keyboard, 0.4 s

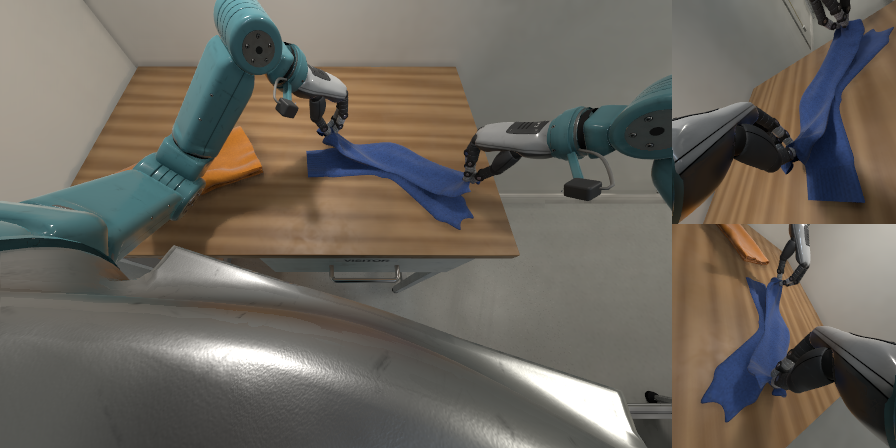R 260 359 263, 0 100 1, -66 0 75, 0, tips 14 38 126, 21 47 124, 2 47 125. L -16 358 381, 0 100 1, -84 0 -54, 0, tips 17 -44 122, 22 -58 124, 4 -57 124. Base. Camera 1284, 0 91 40, 100 0 0

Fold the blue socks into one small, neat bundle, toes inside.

R> a10 f39 s26 L> a9 f39 s26
